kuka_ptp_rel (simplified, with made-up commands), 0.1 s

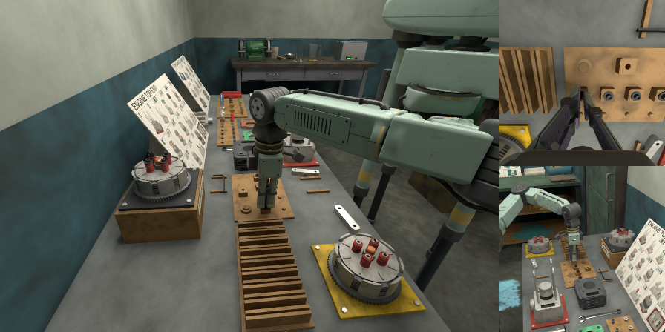R joints -31 104 84 125 -105 -86 -59, 547 -214 44, 0 -1 -100, -59 -81 1, 5. Torso joints 594. Base. Camera 903 116 431, -58 -64 -51, -75 67 1

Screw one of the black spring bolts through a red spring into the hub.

PTP_REL {A1 -0.06, A2 0.38, A3 -0.69, A4 -0.25, A5 -0.72, A6 -0.39, A7 0.16}
GRIP(0.1)
SET_torso({t1 1.0})
